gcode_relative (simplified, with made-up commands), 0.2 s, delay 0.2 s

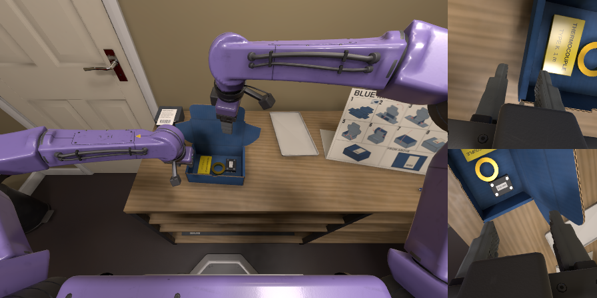R 498 -19 285, 28 -3 -96, 93 -24 28, 60. L 471 145 97, 33 -1 -95, -7 -100 -1, 34. Base. Head 0 52. Camera 125 0 623, 62 0 -79, 0 -100 0

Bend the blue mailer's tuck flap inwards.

T1 G91 G1 X22.6 Y-0.4 Z0.1 A-1.5 B-1.9 C2.7 S60.4
T2 G91 G1 X-0.3 Y0.1 Z-2.8 A-0.1 B-0.3 C-0.4 S0.0
